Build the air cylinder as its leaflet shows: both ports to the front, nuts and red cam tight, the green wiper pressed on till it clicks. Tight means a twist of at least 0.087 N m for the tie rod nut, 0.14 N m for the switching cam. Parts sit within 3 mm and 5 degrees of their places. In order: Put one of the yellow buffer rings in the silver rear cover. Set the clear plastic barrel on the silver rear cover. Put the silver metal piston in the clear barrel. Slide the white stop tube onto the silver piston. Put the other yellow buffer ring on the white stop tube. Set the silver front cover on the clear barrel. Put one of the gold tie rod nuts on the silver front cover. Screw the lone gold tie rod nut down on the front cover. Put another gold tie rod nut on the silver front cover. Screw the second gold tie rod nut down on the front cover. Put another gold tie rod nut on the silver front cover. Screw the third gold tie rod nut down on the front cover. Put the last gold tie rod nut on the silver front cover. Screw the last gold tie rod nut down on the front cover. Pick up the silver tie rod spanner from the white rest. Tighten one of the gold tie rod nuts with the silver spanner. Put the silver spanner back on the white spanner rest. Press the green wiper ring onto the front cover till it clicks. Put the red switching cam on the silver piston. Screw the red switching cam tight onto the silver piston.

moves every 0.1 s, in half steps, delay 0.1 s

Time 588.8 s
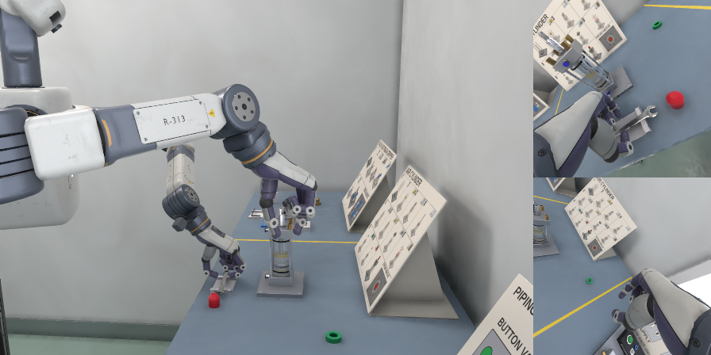C512 R507556440500600500591500542012t515528624i516566626m507544574r490540566l478539560e427514371 L471616535500600500400500506014t518474607i518432608m506457574r490459566l479461560e430534612

L500438500e499454510
L500446500e497466509
L500462500e497476507
L500478500e499484503
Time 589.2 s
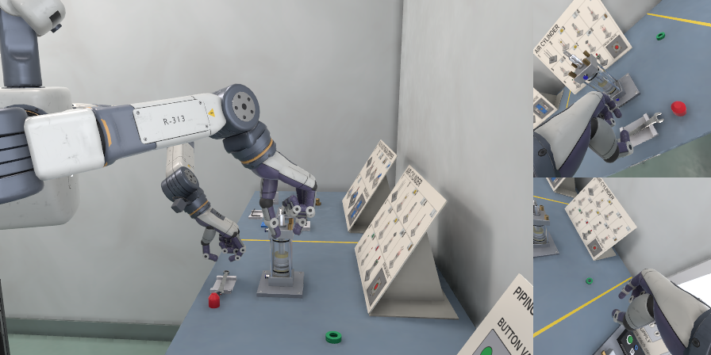C512 R506556440500600500591500542012t515528624i516566626m507544574r490540566l478539560e427514371 L471606535500600500400500506014t518474607i518432608m506457574r490459566l479461560e429527613

hold
hold
hold
L499494510
L497486524
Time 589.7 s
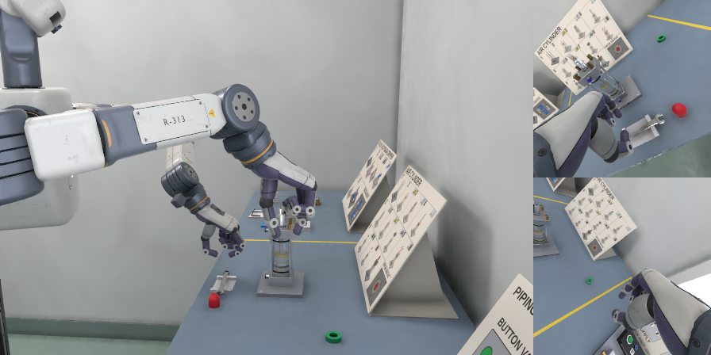C512 R507556440500600500591500541012t515528624i516566626m507544574r490540566l478539560e427514371 L471605535500600500400500506014t518474607i518432608m506457574r490459566l479461560e429525614

L494470549500498500500
Re500498500 L491458573500496500500e440462559
L489446596e418454571
L486440605500496500500e401452575
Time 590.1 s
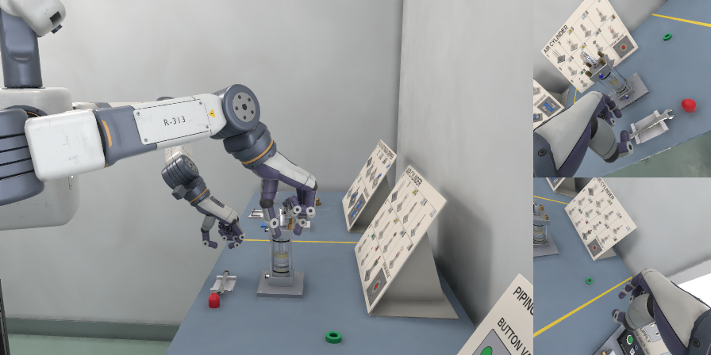C512 R507556440500600500591500542012t515528624i516566626m507544574r490540566l478539560e427514371 L470599546500600500400500504014t518474607i518432608m506457574r490459566l479461560e419519624

L487438607500494500500e393452571
L487438607500494500500e390460559
L487438607500494500500e382466554
L487438607e382476542
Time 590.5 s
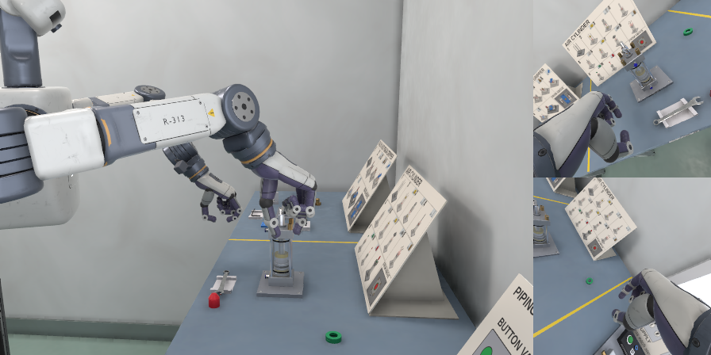C512 R507556440500600500591500542012t515528624i516566626m507544574r490540566l478539560e427514371 L467587566500600500400500501014t518474607i518432608m506457574r490459566l479461560e398512636

L485436608500496500500e380484536
L485438608500494500500
L486436610
L487438607501494502500
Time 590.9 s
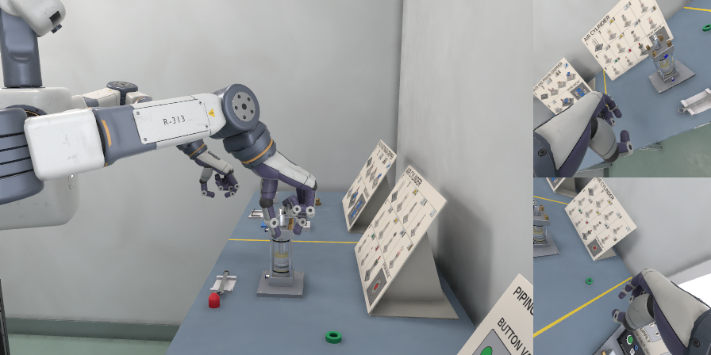C512 R507556440500600500591500542012t515528624i516566626m507544574r490540566l478539560e427514371 L464575587501600499400501498014t518474607i518432608m506457574r490459566l479461560e376510641

L489438606
L487438607500494500500
L488442601500496500500
L489448591500496500500
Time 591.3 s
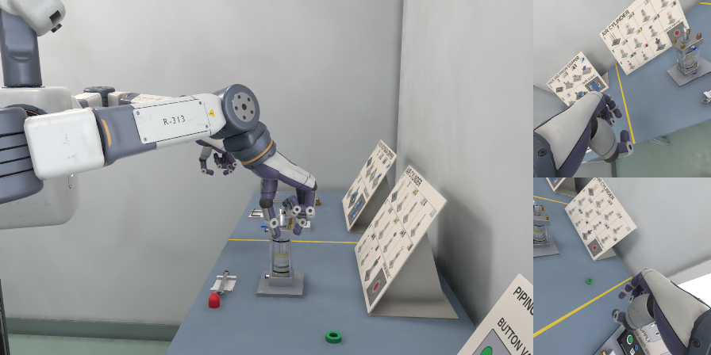C512 R507556440500600500591500542012t515528624i516566626m507544574r490540566l478539560e427514371 L462563607501600499400500494014t518474607i518432608m506457574r490459566l479461560e361514642

L493460569
L495474547
L498488523501498502500
hold
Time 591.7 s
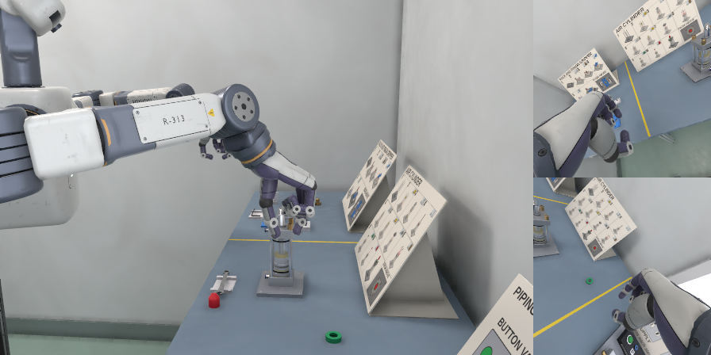C512 R507556440500600500591500542012t515528624i516566626m507544574r490540566l478539560e427514371 L460556619500600499400500493014t518474607i518432608m506457574r490459566l479461560e357516642

hold
hold
B501503500
B505513500
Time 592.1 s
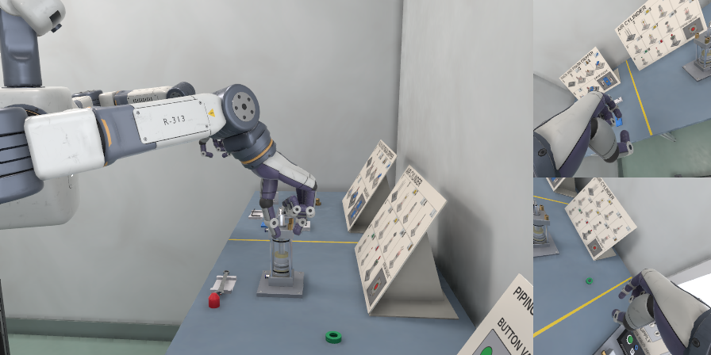C512 R507556441500600500591500542012t515528624i516566626m507544574r490540566l478539560e427514371 L460556620500600500400500492014t518474607i518432608m506457574r490459566l479461560e357516642

B510526500
B515540500
B518550500
B521557500
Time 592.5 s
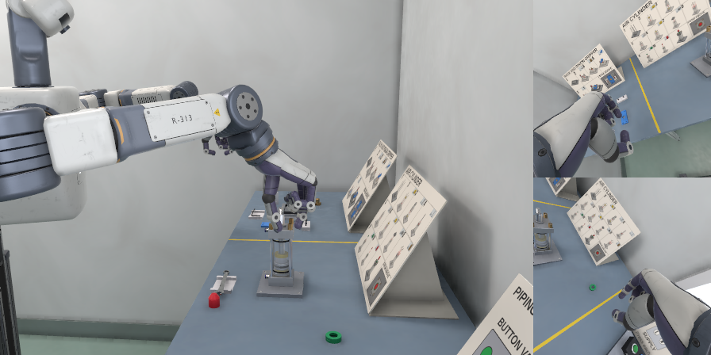C512 R508556456500600500591500542012t515528624i516566626m507544574r490540566l478539560e428514386 L462556635500600500400500492014t518474607i518432608m506457574r490459566l479461560e358516658

B523559500
B522558500
B519552500
B516543500
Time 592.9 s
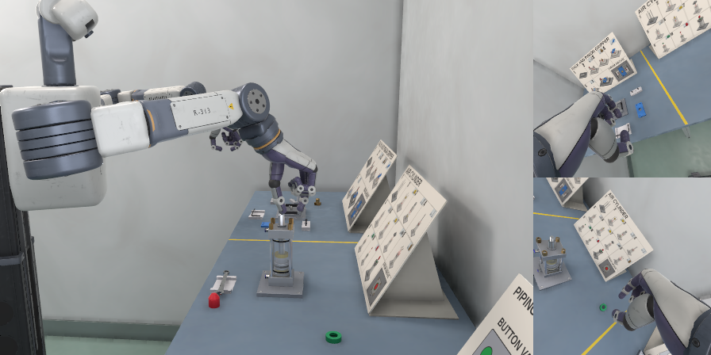C512 R511556482500600500591501542012t515528624i516566626m507544574r490540566l478539560e431514412 L465557661500600499400500492014t518474607i518432608m506457574r490459566l479461560e361516683

B512532500
B507518500
B502506496
B500500485
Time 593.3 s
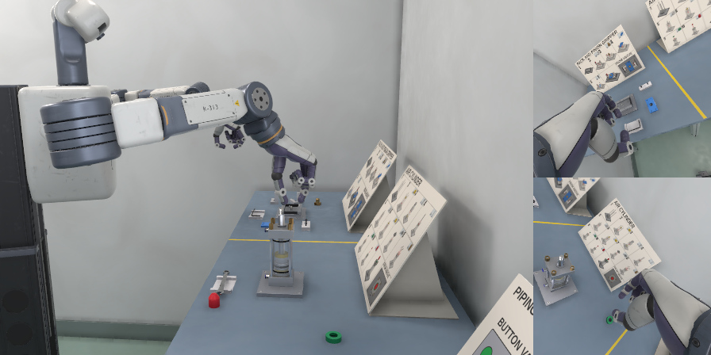C512 R512556492500600500591501541012t515528624i516566626m507544574r490540566l478539560e432514421 L466557671500600499400500493014t518474607i518432608m506457574r490459566l479461560e363516693

B500499468
B500500451
B500500439
B500500432
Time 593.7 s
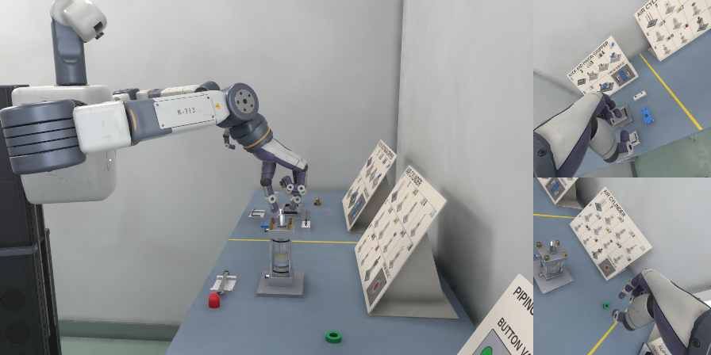C512 R503556473500600500596500530012t515528624i516566626m507544574r490540566l478539560e415514414 L480556657500600500400500505014t518474607i518432608m506457574r490459566l479461560e381516692

B500500431
B500501435
B500501445
B500500458
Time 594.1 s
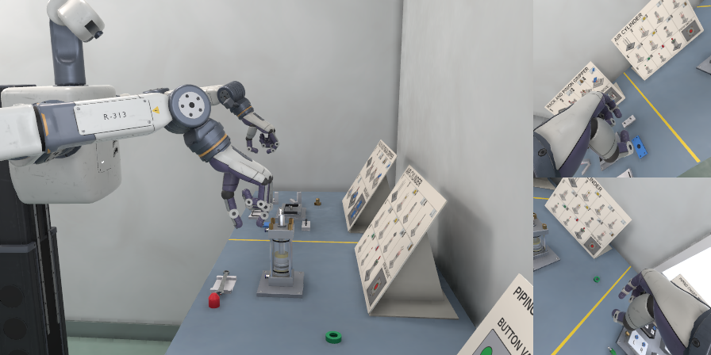C512 R487556449500600501599500511012t515528624i516566626m507544574r490540566l478539560e389514408 L498556633500600500403500524014t518474607i518432608m506457574r490459566l479461560e407515687

B500500476
hold
hold
hold
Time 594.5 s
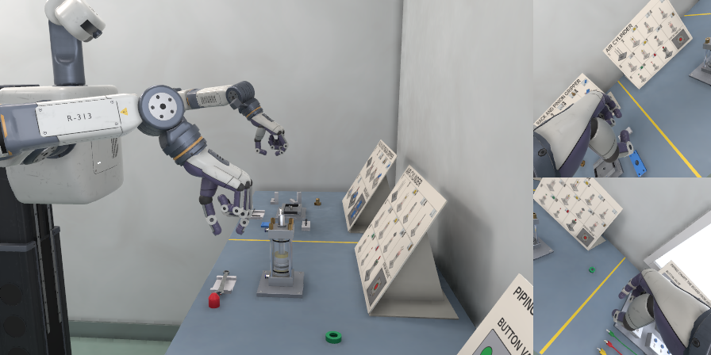C512 R482556444500600500600500507012t515528624i516566626m507544574r490540566l478539560e383514407 L502556628500600500404500528014t518474607i518432608m506457574r490459566l479461560e413516686

hold
hold
hold
Rt500499500i500502500m500500501
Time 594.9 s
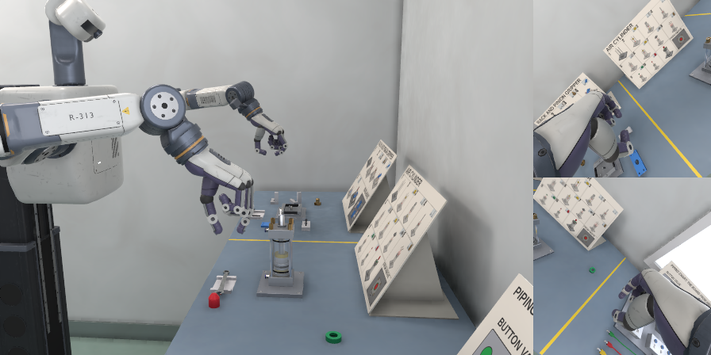C512 R483556444500600500600500507012t515528624i516566626m507544574r490540566l478539560e384514407 L502556628500600500404500528014t518474607i518432608m506457574r490459566l479461560e412516686

Rt500491502i500511502m499501508
Rt500478502i503524502m498508530
Rt500468500i506532499m498535546
Rt500470497i506526497m500557539
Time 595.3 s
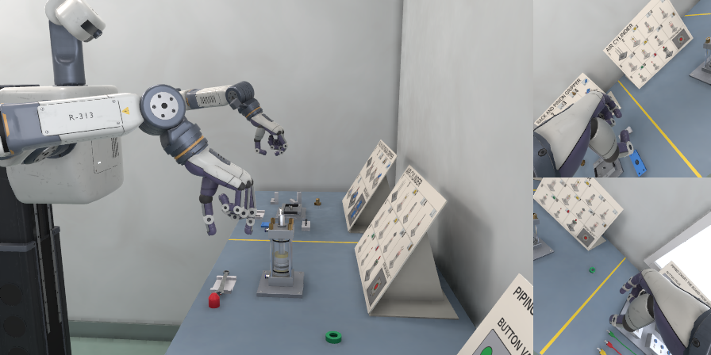C512 R483556444500600500600500507051t515506627i518591628m504554608r490540566l478539560e384514407 L502556628500600500404500528014t518474607i518432608m506457574r490459566l479461560e413516686

Ri505515497m502544519
Rm502527502
Rm501512499
hold
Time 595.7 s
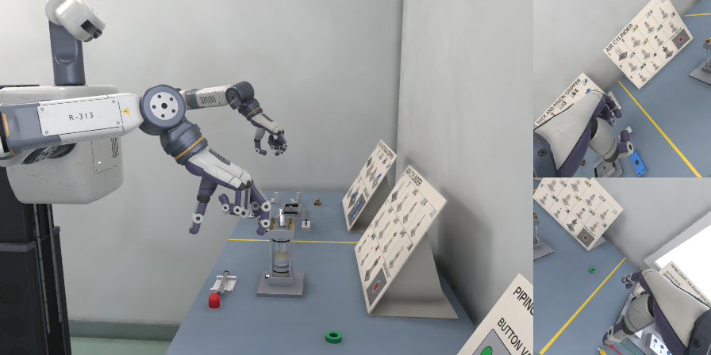C512 R483556444500600500600500507096t515488623i523605625m506603626r490540566l478539560e384514407 L502556628500600500404500528014t518474607i518432608m506457574r490459566l479461560e413516686

R504504502t500510501i500489501m500489500
R511512505t500511501i500488501m500488500
R525526512500502500500t500514501i500488500m500489500
R544544523500504500500t500512500i501490500m500488500
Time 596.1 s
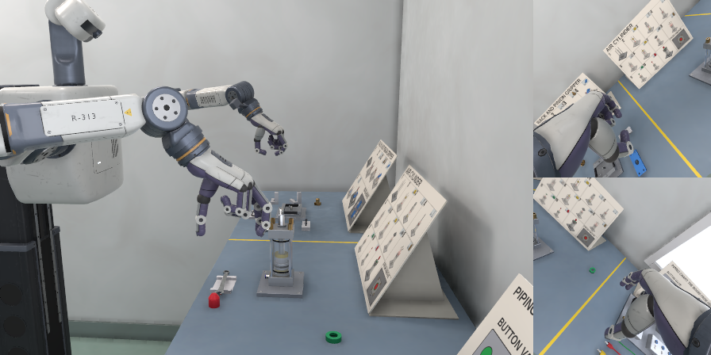C512 R484558445500600500600500507078t515500624i523592626m506593626r490540566l478539560e386513407 L502556628500600500404500528014t518474607i518432608m506457574r490459566l479461560e413516686

R561562534500506500500t500512500i501489500m500488500
R573574541500508500500t500512500i500489500m500488500e591484519
R578580542500508500500t500503500i499500500m500499500e601488526
R582582544499508498500t501515498i499494499m500493498r500500499l500500498
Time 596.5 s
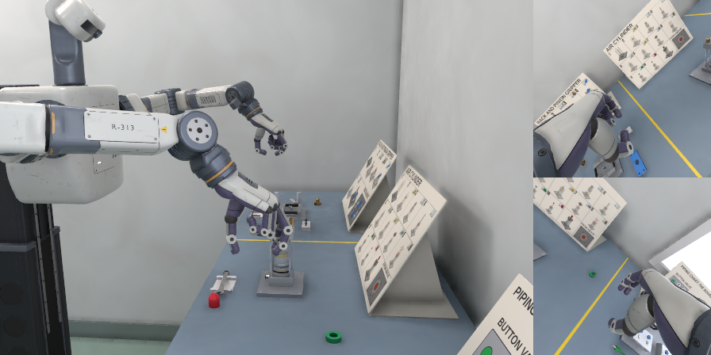C512 R497571452499600500600501502052t515513625i524581626m506580626r490540566l478539560e402509410 L502556628500600500404500528014t518474607i518432608m506457574r490459566l479461560e413515686

R582582544499508498500t500503500i500496500m500496500r500500501l501500500
R582582544501508497500t500501500r500500501
R580582545501508497500l500500501
R581582542501508497500
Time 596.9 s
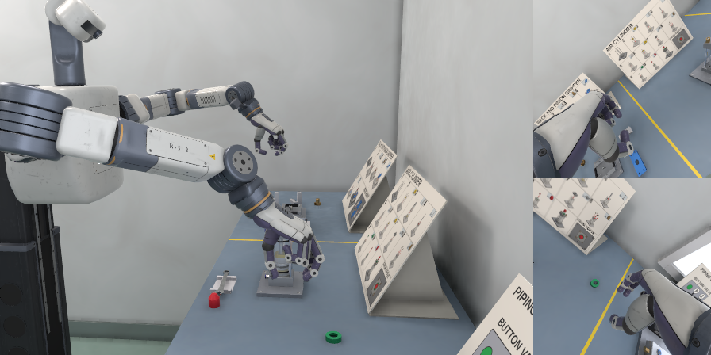C512 R511584460499600500600501498044t515517624i523577626m506576626r490540566l479539560e417509416 L502556628500600500404500528014t518474607i518432608m506457574r490459566l479461560e413516686

R579580543499508498500
R577580540499508498500e590538567
R568576537499508498500
R551568526
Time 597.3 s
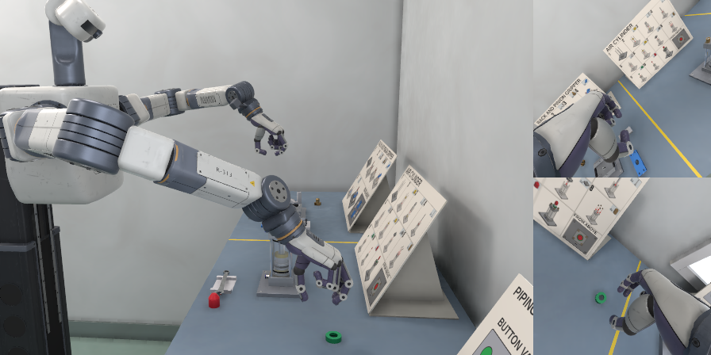C512 R525600468499600500600500493045t515517624i523577626m506576626r490540566l478539560e435516427 L502556628500600500404500528014t518474607i518432608m506457574r490459566l479461560e413516686

R532554515
R516536506
R506520501
hold
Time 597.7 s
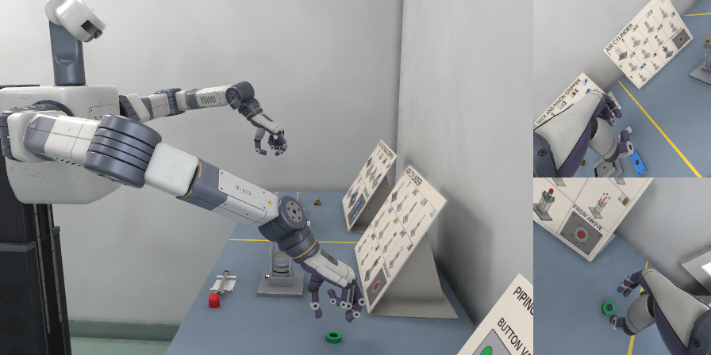C512 R531609471500600500600500492045t515517624i523577626m506576626r490540566l478539560e443522435 L502556628500600500404500528014t518474607i518432608m506457574r490459566l479461560e413516686

R500502500500502500500
hold
hold
hold
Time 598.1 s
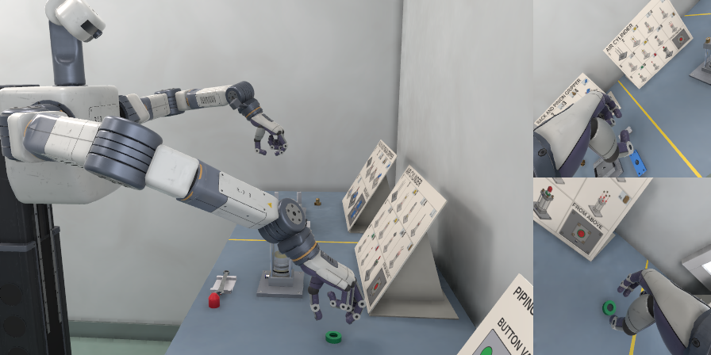C512 R531610471500600500600500491045t515517624i523577626m506576626r490540566l478539560e443523435 L502556628500600500404500528014t518474607i518432608m506457574r490459566l479461560e413516686

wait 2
R500506500
R500516500
R500528500
R502536499
R503538501e508516512
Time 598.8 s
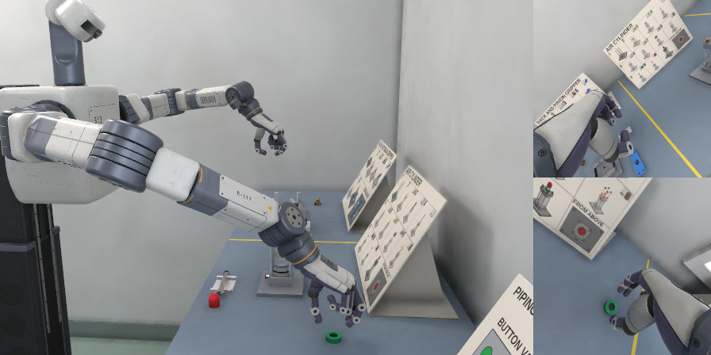C512 R531613471500600500600500491045t515517624i523577626m506576626r490540566l478539560e444526436 L502556628500600500404500528014t518474607i518432608m506457574r490459566l479461560e413516686

R500536500
R500524500
R498516501
R500506500
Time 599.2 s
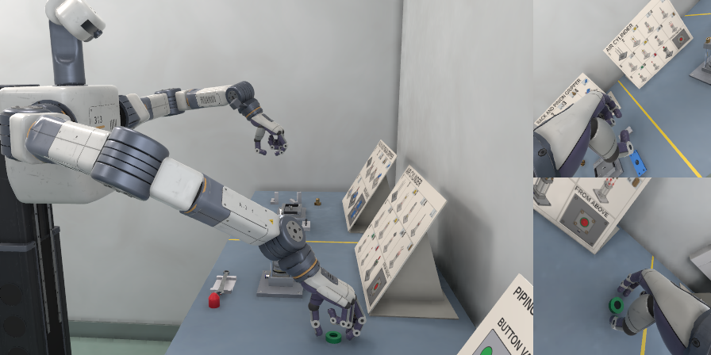C512 R531619471500600500600500491045t515517624i523577626m506576626r490540566l478539560e445528438 L502556628500600500404500528014t518474607i518432608m506457574r490459566l479461560e413515686

hold
hold
R500500500t500505500i500494500m500494500
hold
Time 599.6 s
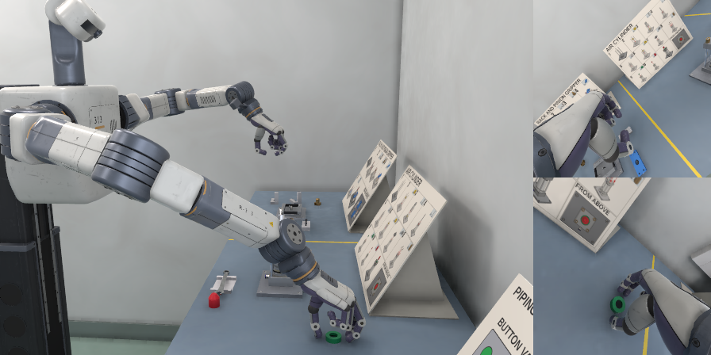C512 R531620471500600500600500491042t515518624i524575626m506575626r490540566l478539560e445529438 L502556628500600500404500528014t518474607i518432608m506457574r490459566l479461560e413515686

Rt500505500i500494500m500494500
Rt500504500i500494500m500494500
Rt500504500i500494500m500494500
Rt500504500i500493500m500494500
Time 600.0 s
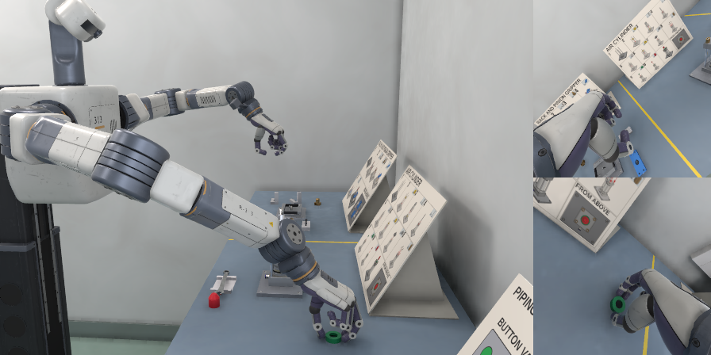C512 R531620471500600500600500491028t515523624i524567626m506566626r490540566l478539560e445529438 L502556628500600500404500528014t518474607i518432608m506457574r490459566l479461560e413515686

Rt500499500i500493500m500494500
Rt500503499i500498499m500498499r500500499
Rt500510498i499498498m500498498r500500497l501501498
Rt501512497i499498498
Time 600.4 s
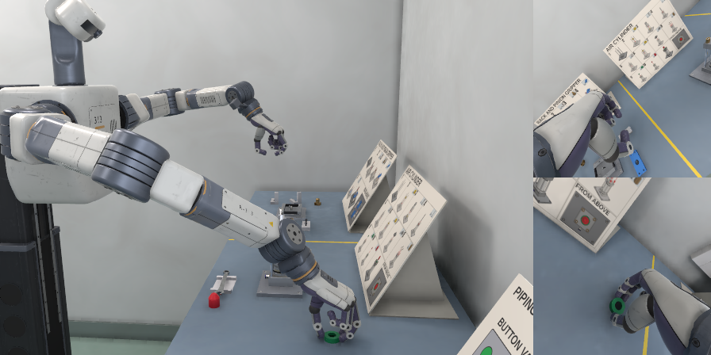C512 R531620471500600500600500491027t515522624i524564626m506564626r490540566l478539560e445529438 L502556628500600500404500528014t518474607i518432608m506457574r490459566l479461560e413515686

Rt501511498i499496499m500497499r500500497l501501497
R500498500t501509499i500494499m500495499r500500497
R500494500t500508499m500495498r500500497l500500498
R500490500r500500497l500500498
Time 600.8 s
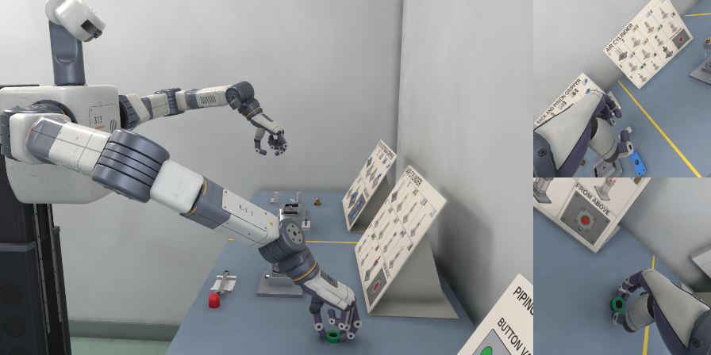C512 R531620471500600500600500491025t515524624i524565625m506564626r490540561l479540556e445528438 L502556628500600500404500528014t518474607i518432608m506457574r490459566l479461560e413515686

R500482500
R500472500i499496499r500501497l500501498
R500466500
R500470500t501509498r500501498l500501498
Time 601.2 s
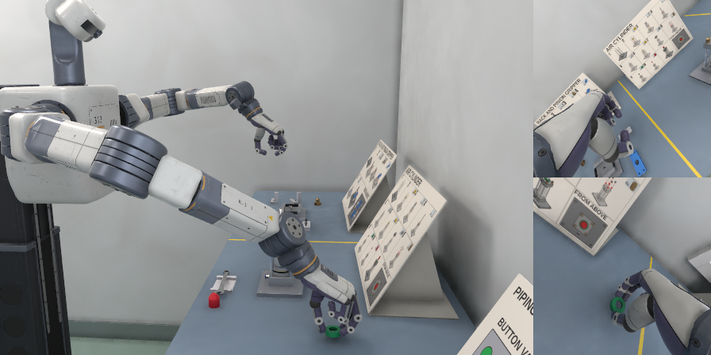C512 R531616471500600500600500491025t515524624i524564625m506564625r490541559l478541554e444527437 L502556628500600500404500528014t518474607i518432608m506457574r490459566l479461560e413515686

R500480500
Rr500501498l500501498
hold
hold
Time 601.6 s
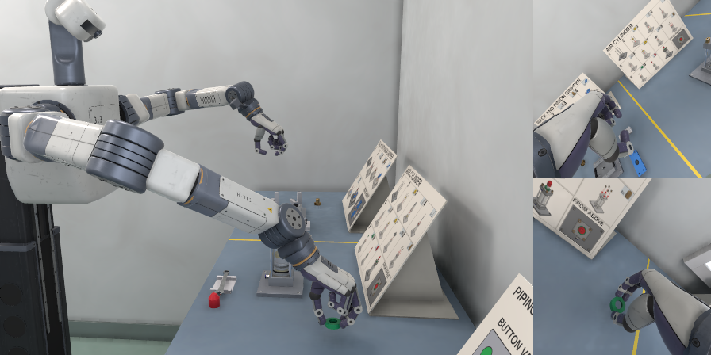C512 R531613471500600500600500491025t516524624i524565626m506564625r490542556l478542551e444525436 L502556628500600500404500528014t518474607i518432608m506457574r490459566l479461560e413515686

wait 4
R500488500
R498474504
R493452519e496470493
R487440538e495460496
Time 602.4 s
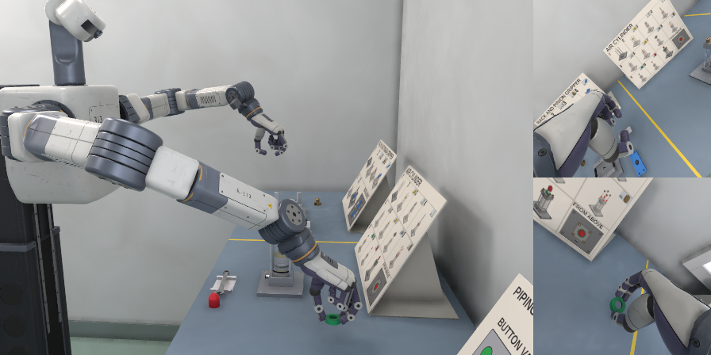C512 R531608472500600500600500491025t516524624i524565626m506564625r490542556l478542551e443522435 L502556628500600500404500528014t518474607i518432608m506457574r490459566l479461560e413515686

R477432563e502458503
R469432580500500500500e506462508
R465432595i499495499m500497499r500501500e511460517
R464434598
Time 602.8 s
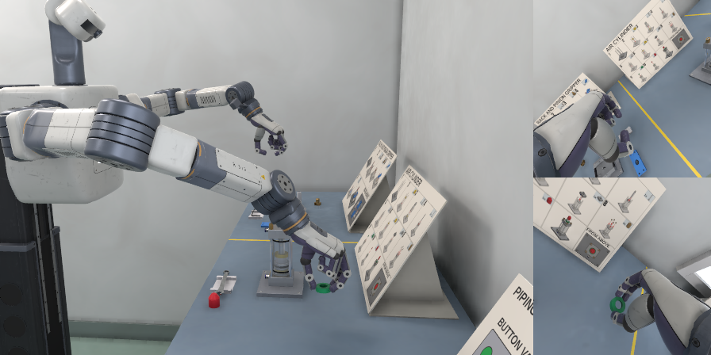C512 R526595486500600500600500490025t516524624i524565626m506564625r490542556l478542551e444515436 L502556628500600500404500528014t518474607i518432608m506457574r490459566l479461560e413515686

R464434601
R464436601
R462438602e524460544
R464436601
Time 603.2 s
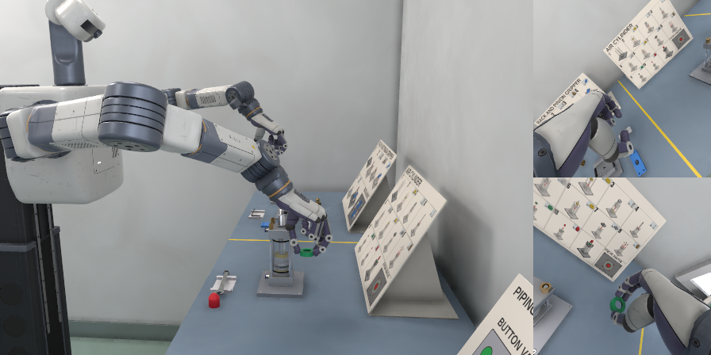C512 R519583505501600500600499491025t516524624i524565626m506564625r490543556l478542551e447508442 L502556628500600500404500528014t518474607i518432608m506457574r490459566l479461560e413516686

R463436599498502501500
R463436599
R464438598e525458563
R468444593
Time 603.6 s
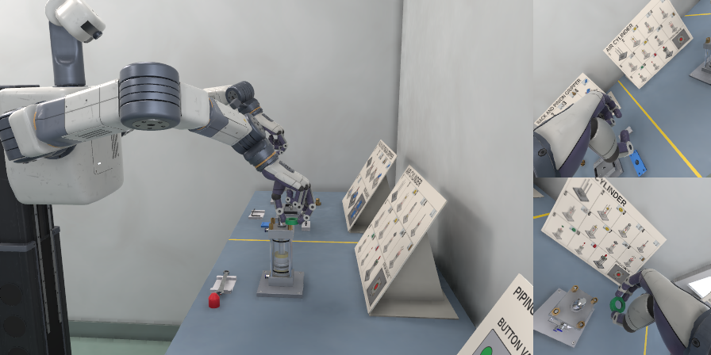C512 R512572521500600499599499490025t516524624i524565626m506564625r490543556l478542551e451502450 L502556628500600500404500528014t518474607i518432608m506457574r490459566l479461560e413516686

R473462575
R479482555
R488500529
R496508512
